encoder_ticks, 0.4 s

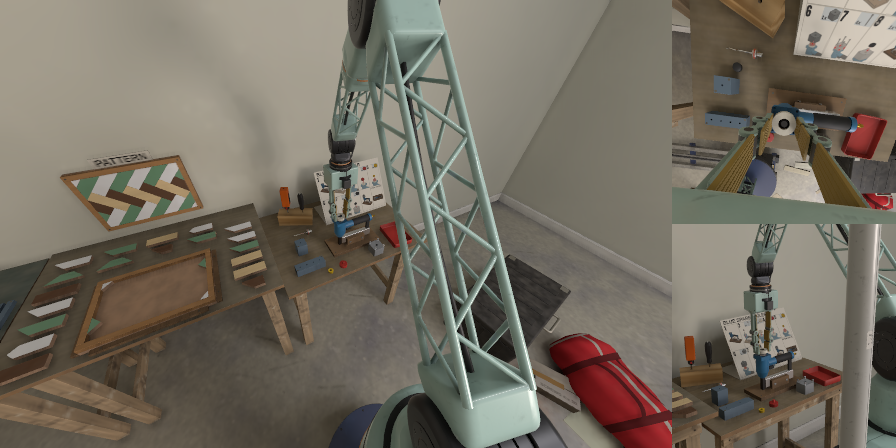R joints 6 44 98 0 38 -14, 831 -82 216, 0 0 -100, 15 -99 0, 45. Torso joints 150. Base. Head -18 41. Camera 60 184 867, 72 -23 -66, -30 -95 0
2114,2544,3168,2046,2481,1887,45,150,0,0,2048,1846,2517

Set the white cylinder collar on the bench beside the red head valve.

2137,2493,3238,2047,2461,1864,36,150,0,0,2048,1845,2516
